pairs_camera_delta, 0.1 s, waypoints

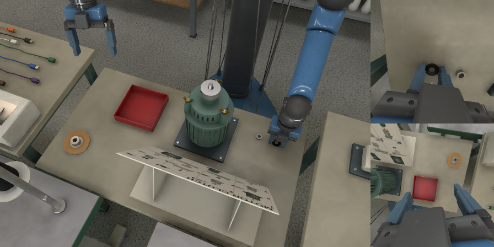R -254 -206 780, 1 77 64, -100 -2 4, 94. L 331 64 997, 3 50 86, -93 -31 21, 31. Base. Camera 914, -3 -50 -86

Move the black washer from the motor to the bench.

R: position x=+0 y=+0 z=+0 rotation rx=+0.1 ry=+0.2 rz=+0.5 | L: position x=+0 y=+0 z=+1 rotation rx=+0.1 ry=+0.1 rz=-0.1 grip=+15 | base forward=+0 left=+0 turn_left=+0.0
